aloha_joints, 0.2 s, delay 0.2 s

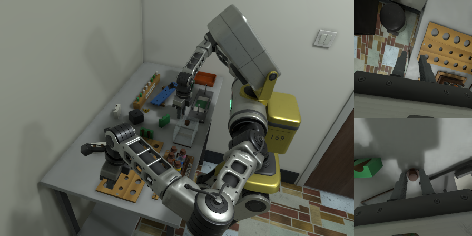R joints 105 55 -120 131 -95 71 94, 324 -197 24, 0 0 -100, -33 -95 0, 27. L joints 125 73 -115 107 -84 85 33, 436 361 170, 21 -1 -98, 0 -100 1, 27. Torso joints 386. Base. Camera 179 792 833, 13 -76 -64, -97 -22 6
[2.185, 1.268, -2.012, 1.871, -1.467, 1.480, 0.569, 0.25, 1.825, 0.955, -2.087, 2.280, -1.657, 1.240, 1.633, 0.25, 0.386, 0.000, 0.000, 0.000]

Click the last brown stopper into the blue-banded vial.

[2.185, 1.268, -2.012, 1.871, -1.467, 1.480, 0.569, 0.25, 1.825, 0.955, -2.087, 2.280, -1.658, 1.240, 1.633, 0.00, 0.386, 0.000, 0.000, 0.000]
